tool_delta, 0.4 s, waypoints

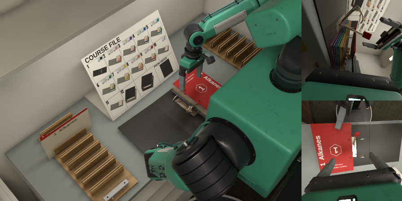R 163 1105 946, 0 97 -24, -63 -19 -75, 110. L 267 1180 885, -33 0 94, 1 -100 1, 2. Base. Camera 2086, 0 79 61, 100 0 0

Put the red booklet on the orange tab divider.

R500501499 L502500500500500500498 B500500500
